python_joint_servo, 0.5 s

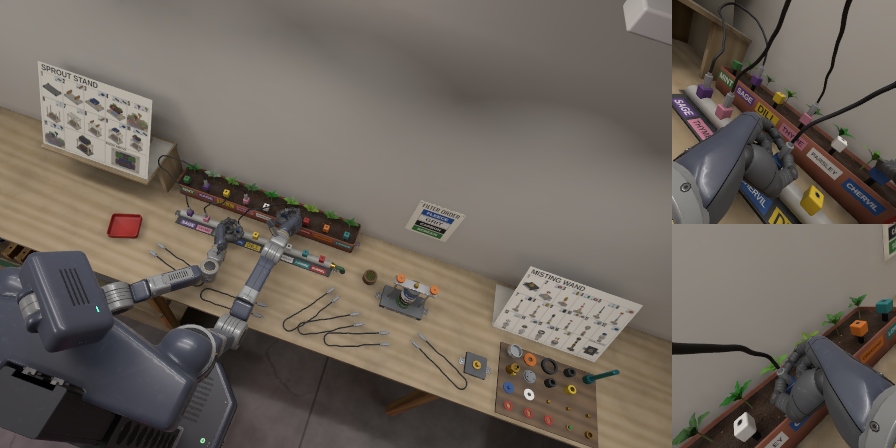R joints 4 33 0 54 9 -14 61, 753 -208 116, 73 55 -41, 63 -77 10, 1, tips 21 34 106, 19 56 107, 7 45 63, -10 43 56, -22 42 51. L joints -25 30 -24 48 104 48 -9, 646 -60 62, 80 -50 -34, -56 -82 -13, 1, tips 22 -34 106, 19 -57 107, 6 -45 63, -10 -43 56, -22 -42 51. Torso joints 568. Base. Camera -74 -466 1471, 53 3 -85, 30 -94 15
right.servo_j([0.063, 0.584, 0.004, 0.949, 0.154, -0.239, 1.060])
right.gripper.move(0.001)
right.move_thumb(0.021, 0.034, 0.106)
right.move_index(0.019, 0.056, 0.107)
right.move_middle(0.007, 0.045, 0.063)
right.move_ring(-0.010, 0.043, 0.056)
right.move_little(-0.022, 0.042, 0.051)
left.servo_j([-0.438, 0.520, -0.427, 0.831, 1.817, 0.834, -0.150])
left.gripper.move(0.001)
left.move_thumb(0.022, -0.034, 0.106)
left.move_index(0.019, -0.057, 0.107)
left.move_middle(0.006, -0.045, 0.063)
left.move_ring(-0.010, -0.043, 0.056)
left.move_little(-0.022, -0.042, 0.051)
torso.move(0.568)
base.move(0.000, 0.000, 0.000)

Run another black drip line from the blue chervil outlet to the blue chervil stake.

right.servo_j([0.064, 0.580, 0.000, 0.917, 0.161, -0.226, 1.057])
right.gripper.move(0.000)
right.move_thumb(0.020, 0.050, 0.097)
right.move_index(0.022, 0.040, 0.098)
right.move_ring(-0.011, 0.043, 0.055)
right.move_little(-0.021, 0.041, 0.051)
left.servo_j([-0.444, 0.523, -0.431, 0.799, 1.817, 0.832, -0.132])
left.gripper.move(0.000)
left.move_thumb(0.020, -0.050, 0.097)
left.move_index(0.022, -0.041, 0.098)
torso.move(0.566)
